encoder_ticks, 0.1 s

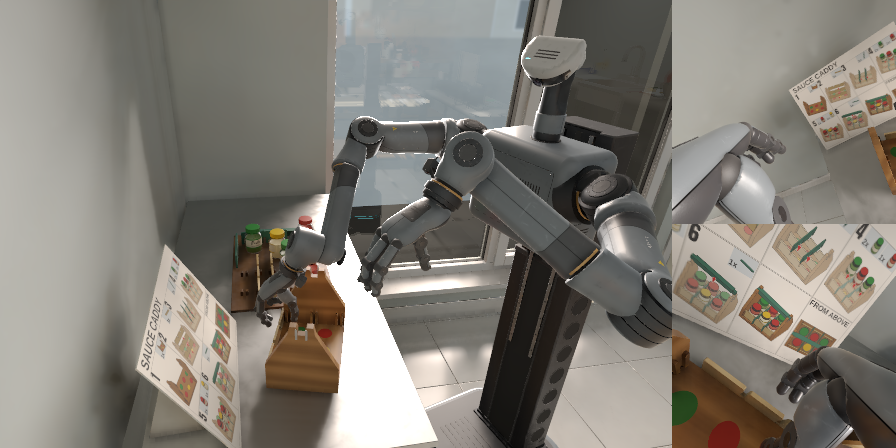R joints 90 40 -114 81 74 -54 101, 670 -146 88, -20 8 -98, 84 -50 -21, 49, tips 17 13 123, 26 78 124, 6 80 124, -13 40 67. L joints 52 60 -26 123 58 -99 55, 568 188 398, 0 0 -100, -100 0 0, 96, tips 17 13 122, 29 -106 123, 6 -107 125, -18 -107 121. Torso joints 703. Camera 947 724 811, -39 -80 -45, -90 43 2
3070,2503,749,2974,2893,1429,3196,49,17,13,123,26,78,124,6,80,124,-13,40,67,2644,2735,1752,3444,2710,919,2678,96,17,13,122,29,-106,123,6,-107,125,-18,-107,121,703

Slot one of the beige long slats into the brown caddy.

3070,2501,744,2977,2875,1430,3213,30,17,23,123,25,67,124,6,68,124,-13,40,66,2644,2735,1752,3444,2710,919,2678,96,17,13,122,29,-106,123,6,-107,125,-18,-107,121,703
